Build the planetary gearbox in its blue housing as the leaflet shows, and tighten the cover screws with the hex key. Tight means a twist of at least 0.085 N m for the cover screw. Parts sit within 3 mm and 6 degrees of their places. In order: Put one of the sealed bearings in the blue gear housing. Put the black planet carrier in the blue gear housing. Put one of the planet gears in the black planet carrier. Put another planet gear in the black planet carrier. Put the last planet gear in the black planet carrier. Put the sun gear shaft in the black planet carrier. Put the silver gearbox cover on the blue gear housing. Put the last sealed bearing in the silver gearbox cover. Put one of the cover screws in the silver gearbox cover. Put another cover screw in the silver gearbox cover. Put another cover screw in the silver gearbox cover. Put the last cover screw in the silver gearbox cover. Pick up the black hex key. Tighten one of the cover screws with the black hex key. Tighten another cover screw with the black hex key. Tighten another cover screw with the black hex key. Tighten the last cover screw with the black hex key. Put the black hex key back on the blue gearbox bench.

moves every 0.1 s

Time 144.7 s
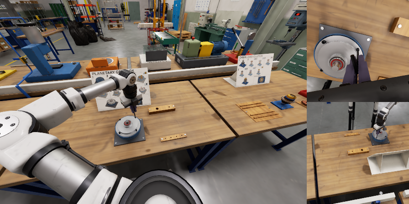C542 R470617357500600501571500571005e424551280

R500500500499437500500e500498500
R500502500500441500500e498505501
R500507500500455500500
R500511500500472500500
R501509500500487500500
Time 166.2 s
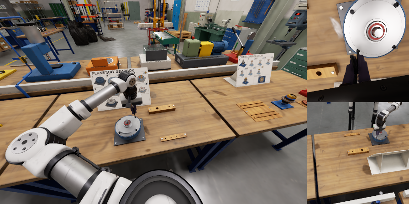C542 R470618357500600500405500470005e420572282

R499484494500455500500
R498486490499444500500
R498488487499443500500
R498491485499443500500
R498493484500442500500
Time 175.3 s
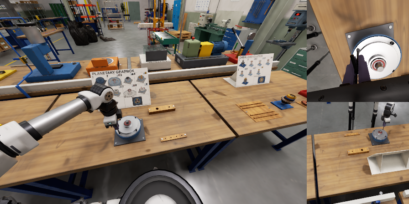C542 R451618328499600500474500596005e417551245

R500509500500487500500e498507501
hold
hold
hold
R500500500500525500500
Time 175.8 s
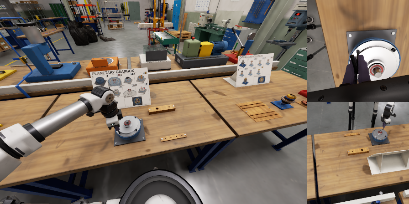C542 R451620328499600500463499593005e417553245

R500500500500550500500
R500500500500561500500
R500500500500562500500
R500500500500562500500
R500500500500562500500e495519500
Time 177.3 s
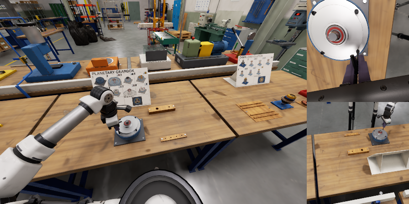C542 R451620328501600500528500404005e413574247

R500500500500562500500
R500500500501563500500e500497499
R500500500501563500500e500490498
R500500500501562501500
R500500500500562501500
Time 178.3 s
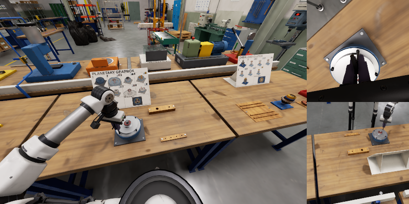C542 R451621328500600499403500524005e413578248

hold
hold
R500492500500486501500
R500484500500470501500
R500486499500454500500
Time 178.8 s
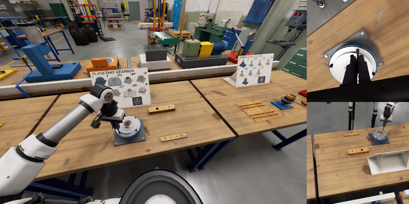C542 R451617328499600500400499506005e413575248

R500495499500444499500
R499501500500439499500
R500501500499438500500
R500501500499438500500
R500500500500438500500
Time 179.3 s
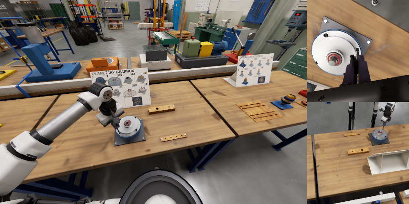C542 R451617328500600499446499416005e414568247

R500500500500438499500
R500500500500438499500
R500501500500437500500
R500501500500437500500
R500501500500438500500
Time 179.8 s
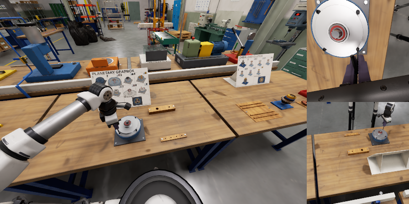C542 R451617328500600500552500415005e415561245

R500500500500438499500
R501500500500438500500
R500500500499438500500
R500500500499438500500
R500500500500437499500
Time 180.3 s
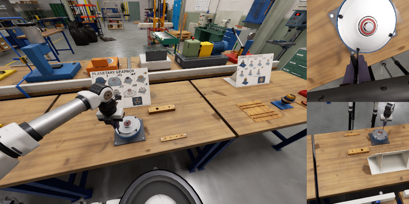C542 R451617328500600500600500509005e417551245

R500501500500437500500e501496499
R500501500500438500500
R501501500500438500500e499504501
R500500500499438500500e499502501
R500500500499438500500e499503502
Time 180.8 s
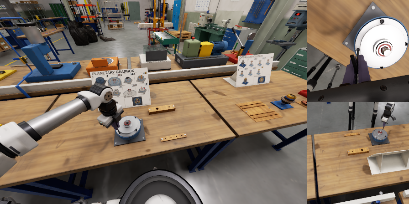C542 R451617328500600501536500593005e418550244

R500501500499440500500e499503502
R501507500500455500500
R500512500500472500500
R500509500500487500500
hold
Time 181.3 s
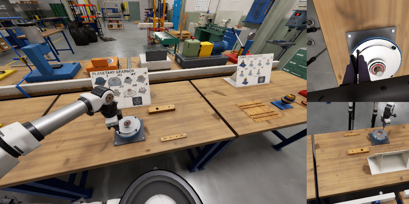C542 R451621328500600500468500595005e417551245

hold
R500501500500525500500
R500501500500549500500
R500500500500561500500
R500500500500562500500e494520500
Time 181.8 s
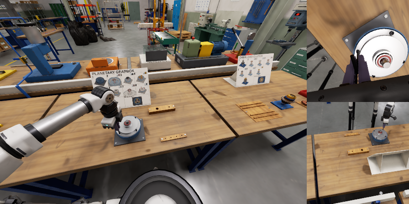C542 R451621328500600500522500598005e416555245

R500500500501562500500
R500500500501561500500
R500501500500561500500
R500501500500561500500
R500500500500562500500
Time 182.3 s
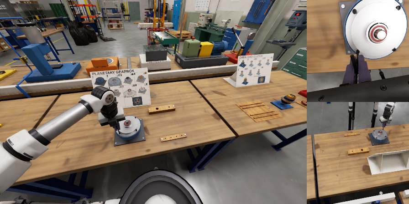C542 R451621328500600500597500524005e414563246

R500500500501562500500
R500500500500562500500e497517500
R500500500500561500500
R500500500500561500500
R499501500500561500500
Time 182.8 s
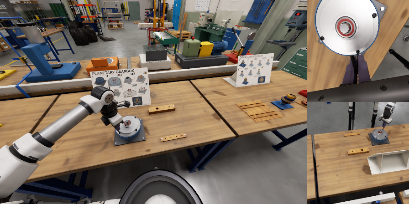C542 R451621328500600500566500424005e413570246

R499501500500562500500
R500501500500562500500
R500501500500562500500
R500500500500561500500
R500500500501561500500
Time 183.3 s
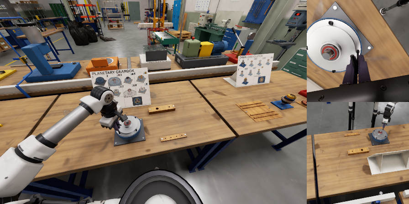C542 R451621328501600500462500408005e413575247

R500500500501562500500e500495499
R500501500501562500500
R500501500500562501500
R500501500500561501500
R500500500500557501500
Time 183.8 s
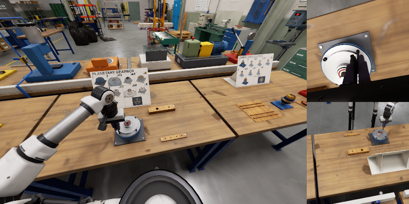C542 R451621328500600499400500492005e413576248

R500500500500537500500
R500500500500515500500
hold
hold
R499492500500486500500
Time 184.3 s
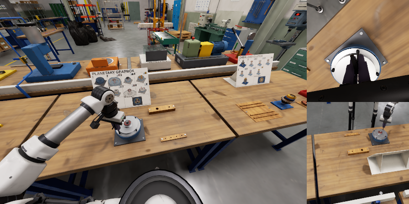C542 R451621328500600499403500525005e413577248

R499484500500470500500
R499486499500454500500
R500495499500444500500
R500501500500439500500
R500501501500438499500
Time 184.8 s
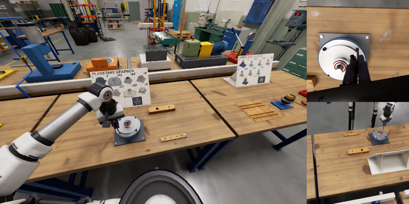C542 R451617328500600500415500447005e413571247

R500500500500438499500e502484497
R500500500500438499500
R500501500499438500500
R501501500499437500500
R500500500500437500500
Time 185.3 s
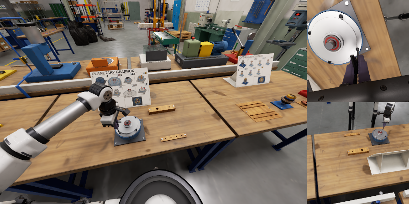C542 R451617328500600500511500401005e415562246

R500500499500438500500
R500500499500438499500
R500501500500438499500
R500501500500438500500
R500500500499438500500
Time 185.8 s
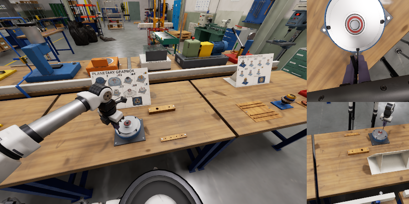C542 R451617328500600500594500466005e417554244

R500500500500437500500
R500500500500437500500e501495500
R501500500500438500500
R501501501500438500500e498505502
R500501500499438500500e499502502
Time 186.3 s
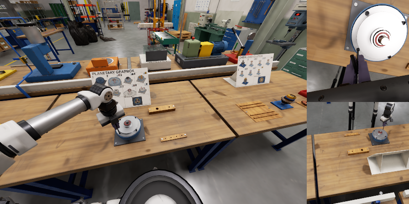C542 R451618328500600501572500570005e418549244

R500501500499438499500e500499501
R500500500499437500500e500500501
R500501500500440500500
R500507500500455500500
R500511500500473500500
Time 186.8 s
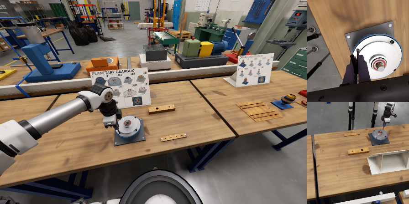C542 R451619328500600500478500597005e418548245

R501509500500487500500
R500504500
hold
hold
R500501500500525500500
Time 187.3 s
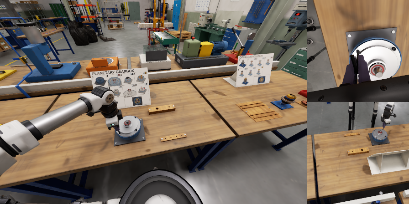C542 R451621328500600501466499594005e418548245

R500501500500550500500e494518500
R500501500500561500500
R500501500500562500500
R500501500500563500500
R500501500501563500500
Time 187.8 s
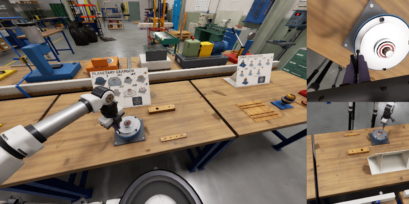C542 R451621328500600500561500580005e416556246

R500501500501562500500
R500501500501562500500e496520500
R500501500500563500500
R500501500500563500500
R500501500500562500500
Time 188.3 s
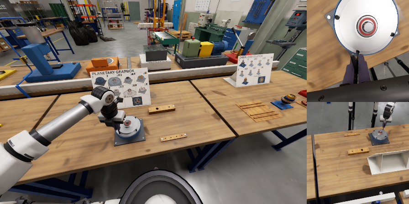C542 R451621328500600500598500482005e414564246

R499501500500562500500
R499501500500563500500
R499501500500563500500
R500501500500563500500
R500501500500562500500
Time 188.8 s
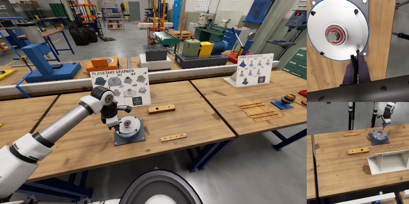C542 R451621328500600500528500404005e413570247

R500501500500562500500e498514502
R499501500500563500500
R499501500500563500500
R500501500500562500500
R500501500501562500500
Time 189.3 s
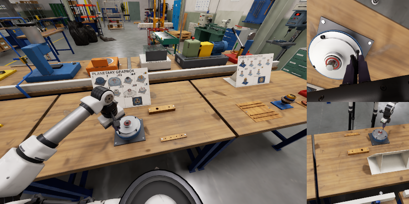C542 R451621328500600499427500432005e413576248

R500501500501563500500e500493498
R500501500500563500500
R500501500500559501500
R500501500500538500500
hold
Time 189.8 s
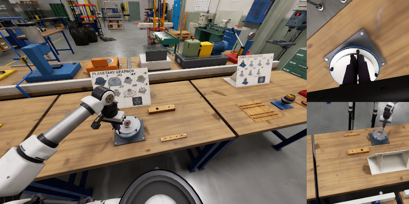C542 R451621328500600499403500523005e413575248

hold
hold
R499492500500486500500
R499484500500469500500
R499486499500453500500
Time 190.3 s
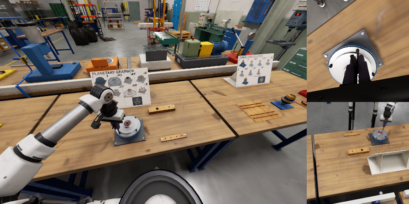C542 R451618328500600500400500505005e413573247

R500495499500444500500
R500500500499439500500
R500500501499438499500
R500500500500438499500
R500501500500438500500
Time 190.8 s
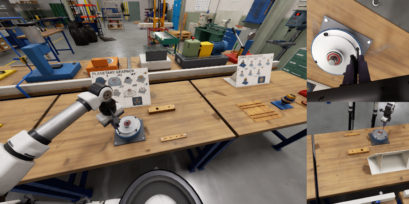C542 R451617328501600500447500415005e414566246

R500501500500438500500e503481497
R500500500500438500500
R500500499500437500500
R500500500500437499500
R500501500500438499500
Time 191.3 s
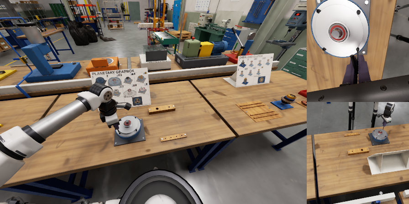C542 R451617328500600500553500415005e416557245

R500501500499438499500
R501500500499438500500
R500500500499438500500e505484500
R500501500500438500500e501497499
R500501500500437500500
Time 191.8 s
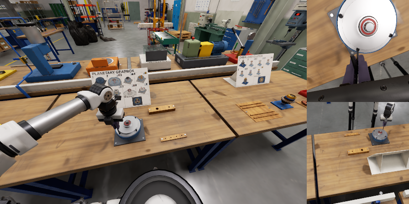C542 R451618328500600500599500510005e418550244

R500500500500437500500e499504501
R500500500499438500500
R501501500500438500500e500501501
R500500500500438500500e500501501
R500501500500438500500e500500501
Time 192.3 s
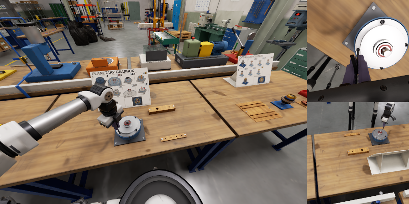C542 R451618328500600501534499594005e418550244

R500502500499440500500e498505502
R501507500499455500500
R500511500500472500500
R500509500500487500500
hold
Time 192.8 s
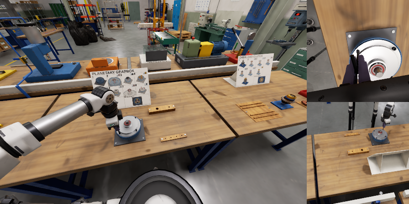C542 R451621328499600500466500594005e417551245

hold
R500501500500523500500
R500501500500546500500e495517500
R500501500500557500500
R500501500500558500500
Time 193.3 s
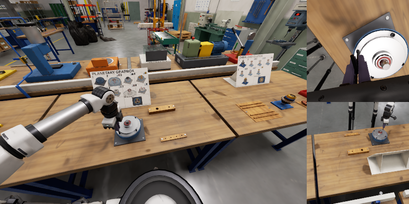C542 R451621328499600500516500599005e416555246

R500501500501558500500
R500501500501558500500
R500501500500558500500
R500501500500558500500e497517501
R500501500500558499500
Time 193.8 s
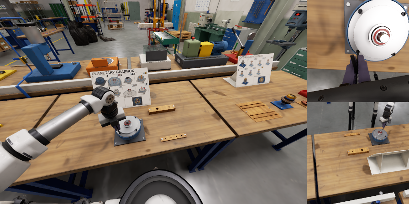C542 R451621328499600500593500537005e415562246

R500501500500558499500
R500501500500558500500
R500501500501558500500
R500501500500558500500
R500501500500558500500
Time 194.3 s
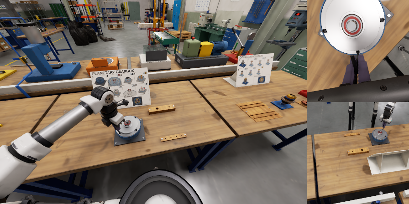C542 R451621328500600500580500440005e414569246

R500501500500559500500
R499501500500559500500
R499501500500558500500e498514501
R500501500500558500500
R500501500500558500500
